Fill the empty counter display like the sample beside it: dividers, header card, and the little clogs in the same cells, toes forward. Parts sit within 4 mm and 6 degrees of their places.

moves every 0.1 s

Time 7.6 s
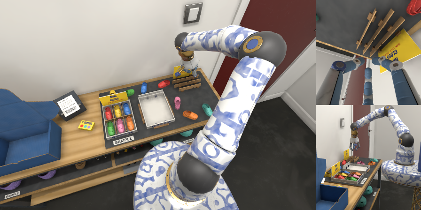C556 R546653409534590527471482594021t500481647i516509647m484509647e561561328 E483556

R493530505500500501500
R493531504e501518514
R496528502501499501500
R498523501
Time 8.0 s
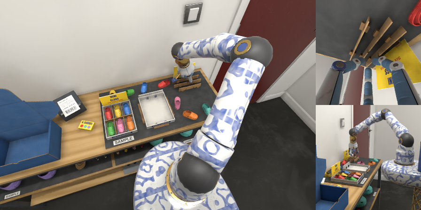C556 R544666411533590527471482594021t500481647i516509647m484509647e561568334 E483556

R499519500
R499517500t500502500i498499500m502499500
R499515500t500506500i496498500m504498500
R500513500i496498500m505498500
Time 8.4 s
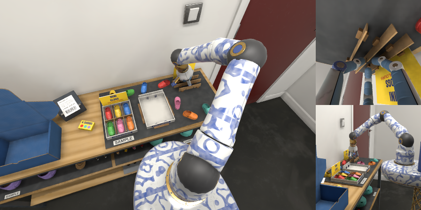C556 R544673411533590528471482594017t500483647i515508647m485508647e561571337 E483556

R500507500t500506500i495498500m505498500
Rt500506500i495498500m505497500
R500500500t500501500i495497500m505497500
Ri495497500m505497500
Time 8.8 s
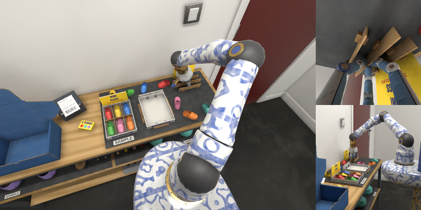C556 R543675411533590528471481594006t500488648i509506647m490506647e561572338 E483556

Rt500499499i495497500m505497500
Rt500503499i498499499m502498499
Rt500507497i494497496m506496495
R501496500t500511495i490494492m511493492
